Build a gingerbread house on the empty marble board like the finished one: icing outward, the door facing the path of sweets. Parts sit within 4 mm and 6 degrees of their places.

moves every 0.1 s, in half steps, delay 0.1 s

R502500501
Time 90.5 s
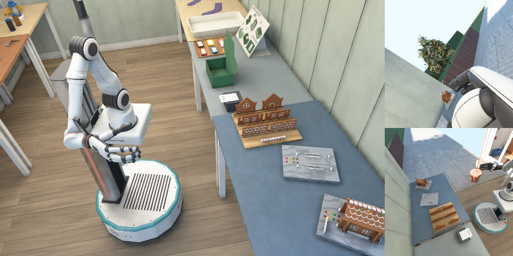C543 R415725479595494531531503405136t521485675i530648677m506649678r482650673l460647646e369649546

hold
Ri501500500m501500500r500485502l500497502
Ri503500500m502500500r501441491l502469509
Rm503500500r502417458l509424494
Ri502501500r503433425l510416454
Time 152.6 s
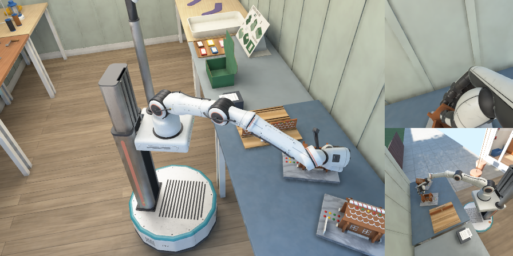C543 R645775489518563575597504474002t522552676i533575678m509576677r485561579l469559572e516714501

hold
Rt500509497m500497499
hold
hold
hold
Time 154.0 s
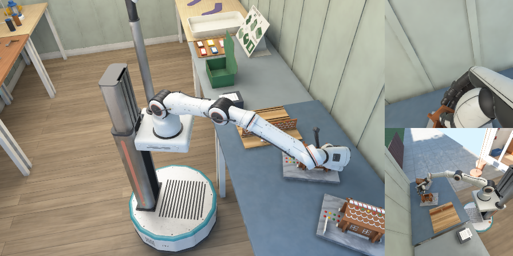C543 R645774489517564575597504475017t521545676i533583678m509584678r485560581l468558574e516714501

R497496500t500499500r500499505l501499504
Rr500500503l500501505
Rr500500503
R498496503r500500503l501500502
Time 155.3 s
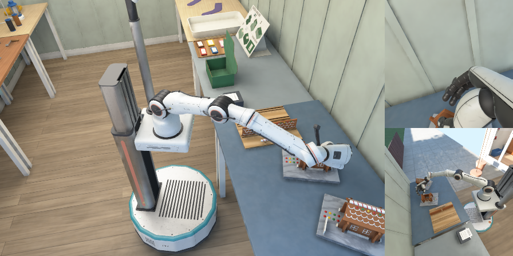C543 R645769489518563575596504474037t521537676i534595678m509596678r486557594l470555585e515710501

R482442517489508511500
R471440528483512515500
R461446538479514521500
R453458545474516523500
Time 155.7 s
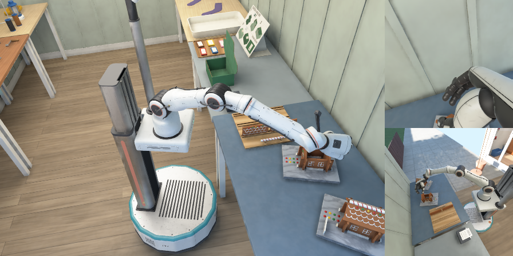C543 R642757492518569570594508468037t521537676i534596678m509596678r486557594l470555585e511694507

R451468548474516523500
R447476550475516526500
R447484550475514526500
R448488551475514526500
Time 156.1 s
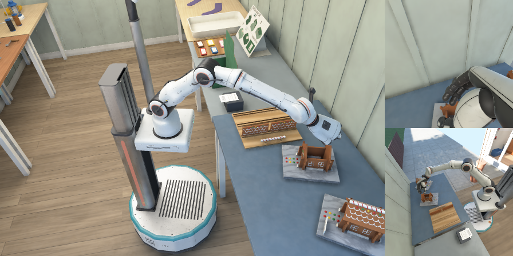C543 R631751501513582555587518453037t521537676i534596678m509596678r486557594l470555585e501672521

R447494552475514526500
R447498552475514526500
R447500552475514526500
R447504552474516528500
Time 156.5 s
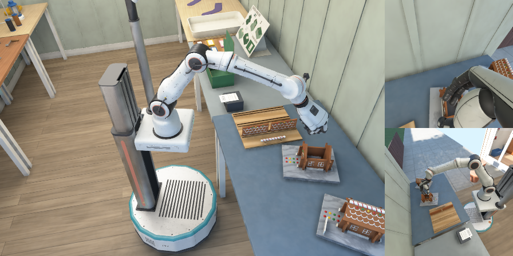C543 R620750511503592539577523440037t521537676i534596678m509596678r486557594l470555585e493662532

R444508553474516528500
R444512553475516526500
R445514551475514526500
R448516551476514527500
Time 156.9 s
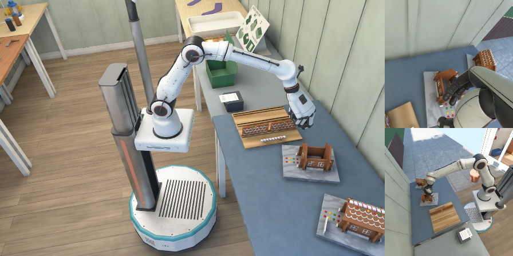C543 R607752521490597522563523426037t521537676i534596678m509596678r486557594l470555585e489658542

R447520552476516527500
R447522550476516527500
R447524550476516527500
R449526549476516527500
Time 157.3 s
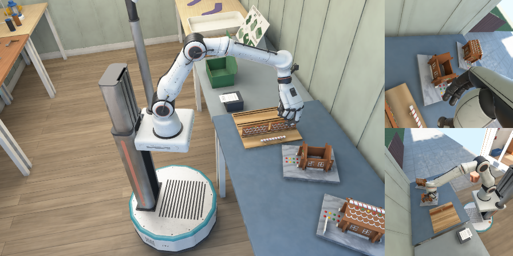C543 R595756531475597507550519415037t521537676i534596678m509596678r486557594l470555585e491659549

R448532551476518527500
R451532548476518527500
R450536545476516527500
R451540543476516527500
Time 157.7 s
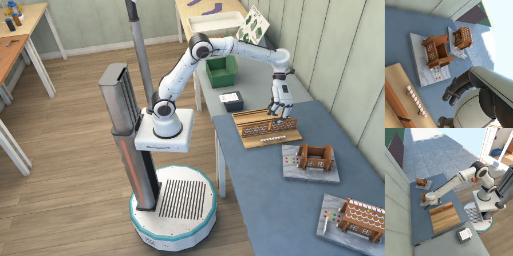C543 R583761541458591495535511407037t521537676i534596678m509596678r486557594l470555585e497664557

R453544542478518529500
R460544535480516525500
R473540525484512521500
R482530514489510514500
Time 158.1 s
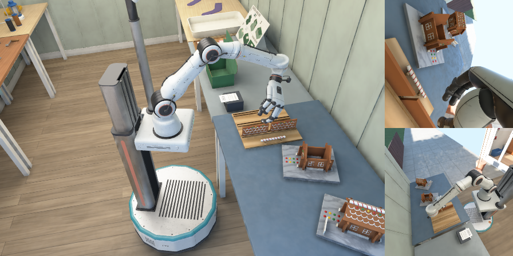C543 R573769550442580486522500403037t521537676i534596678m509596678r486557594l470555585e507674565

R491516505
hold
hold
hold
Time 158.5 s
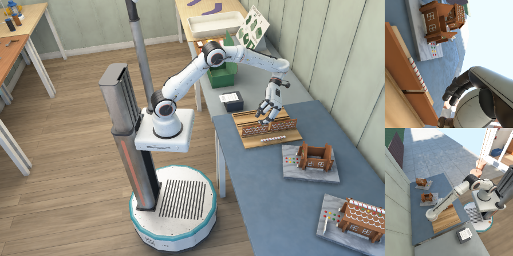C543 R571773552437576485518496402037t521537676i534596678m509596678r486557594l470555585e511679567

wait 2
R497500498
R498500496
hold
R497498498
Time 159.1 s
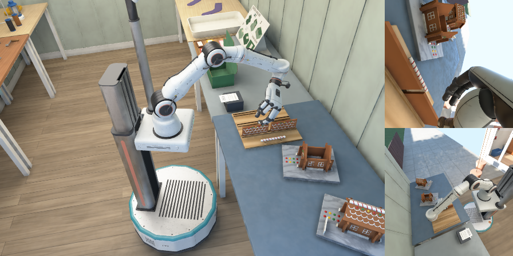C543 R571773551436576485518496402037t521537676i534596678m509596678r486557594l470555585e511680567

hold
Rt500502500i500498500m500499500
R493512500499500502500t500505500i500494500m500495500
R486530502499498502500
R480542500t500504500i500494500m500495500
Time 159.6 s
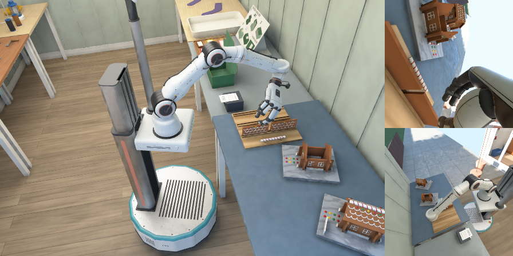C543 R571774551436575485518496402033t521539676i534593678m509594678r486557594l470555585e511680567

R480542497t500503500i500494500m500495500
R481540495t500503500i500494500m500495500
R484534498t500503500i500494500m500495500
R487524497t500504500i499494500m500495500
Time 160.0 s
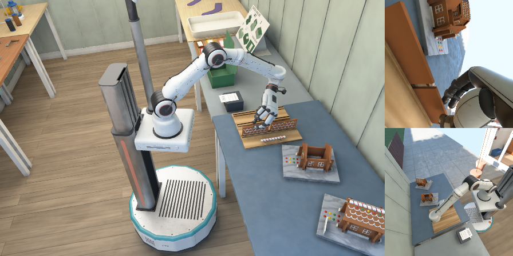C543 R567784551436575484519496402021t521544676i534585678m509587678r486557594l470555585e512681568

R491516495t500504500i499494500m500495500
R495508496t500504500i500494499m500495500
Rt500504500i500494499m500495500
Rt500504500i500498500m500495500
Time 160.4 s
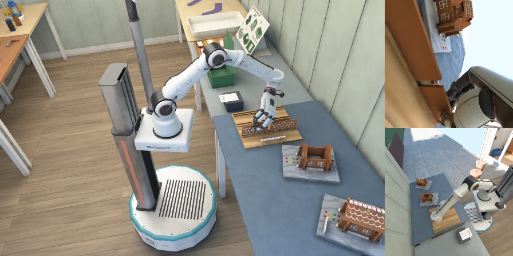C543 R565788551436575484519496402009t521548676i534578678m509581678r486557594l470555585e512682568

Rt500499500i499500500m500495500
Rt500502499i499498499m500500499
Rt500506498i499495498m500499498r500500498l500501498
Rt501511497i499495498m499498498r500500496l501500496
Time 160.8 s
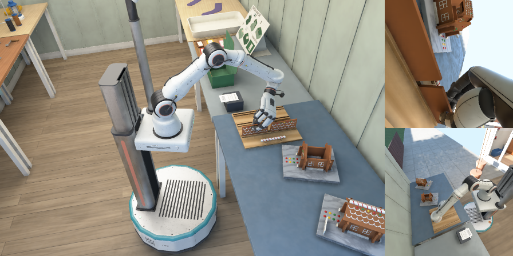C543 R565788551436575484519496402007t521549677i533577678m509576678r486557594l470555585e512682568

R498488499i499494498r500500496l501501496
R497476500r500500496l501501496
R497458500m500497499r500500496l501501496
R498442499r500501496
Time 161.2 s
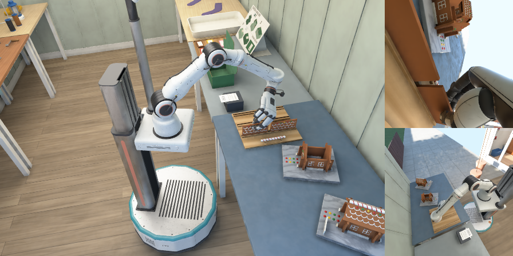C543 R565786551436575484519496402004t521551676i534577678m508576677r486557589l470556580e512681568

R501432496502492497500r500501496l500501497
R502426494505480491500r500501496l500501497
R503424492507472488500
R507426490508468486500r499501497l500501497
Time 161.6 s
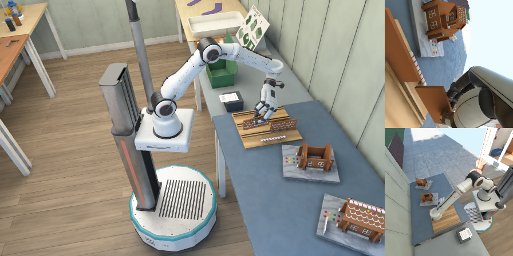C543 R566772550440578481526497403004t521551676i534576678m509576677r486558584l470558576e504672567

R511430489508466483500
R511436486508466483500m500496498r499502498l500501498
R512442484508468483500
R515446481508468483500
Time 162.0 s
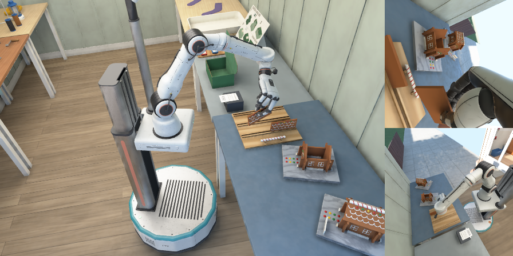C543 R569758548455585473549498413004t521551676i534576678m509576677r486559581l469559573e488659562

R516452479506466482500r500502499
R517456478506466482500
R520460477506468482500
R521464476507468480500
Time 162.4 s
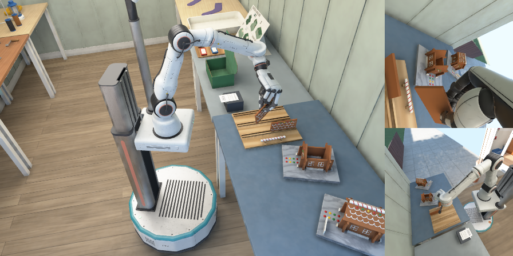C543 R574748543473591469569496428004t521551676i534576678m509576677r486561580l469559572e473651557

R522468471507468480500
R523470470507468480500
R527474468506468479500
R528478466506468479500
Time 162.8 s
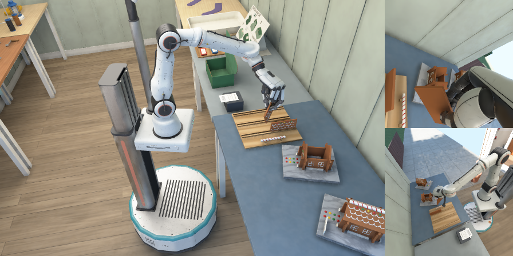C543 R581742538492595469584489446004t521551676i534576678m509576677r486561580l469559572e460647551

R531482463507468478500
R535486461507468478500
R537490458506468479500
R537494458506468479500
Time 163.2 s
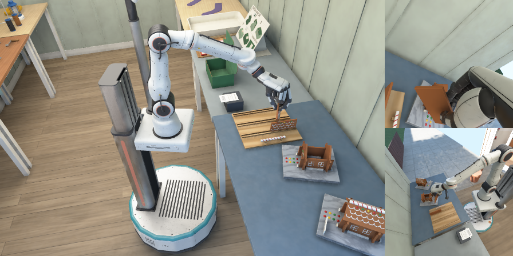C543 R589738531513596474592479467004t521551676i534576678m509576677r486561580l469559572e452646548

R539498457507470478500
R540502455507470478500
R541506453506470479500
R542506452506468479500
